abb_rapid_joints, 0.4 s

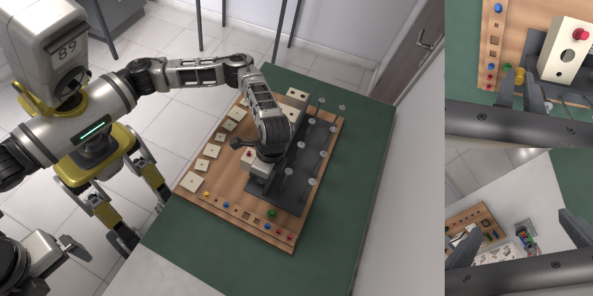R joints 150 36 -125 81 -47 104 -145, 420 -240 370, 0 0 -100, 0 100 0, 110. L joints 100 41 -84 79 95 -103 53, 514 242 190, 0 -1 -100, -24 97 -1, 13. Torso joints 383. Base. Camera 671 -102 877, -37 41 -83, 74 67 0
T_ROB_R: MoveAbsJ [149.7,36.4,-124.8,80.5,-46.8,104.2,-145.2], vmax, fine, tool0;
T_ROB_R: g_MoveTo 110.0;
T_ROB_L: MoveAbsJ [100.0,41.2,-83.9,79.1,95.2,-103.4,52.6], vmax, fine, tool0;
T_ROB_L: g_MoveTo 13.3;
Set_torso [383.2];
Set_base [0.0,0.0,0.0];

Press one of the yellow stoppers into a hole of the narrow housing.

T_ROB_R: MoveAbsJ [149.8,36.4,-124.8,80.4,-46.7,104.3,-145.2], vmax, fine, tool0;
T_ROB_L: MoveAbsJ [104.5,56.7,-84.1,83.5,96.4,-108.8,41.9], vmax, fine, tool0;
T_ROB_L: g_MoveTo 0.1;
Set_base [-0.1,0.0,0.0];
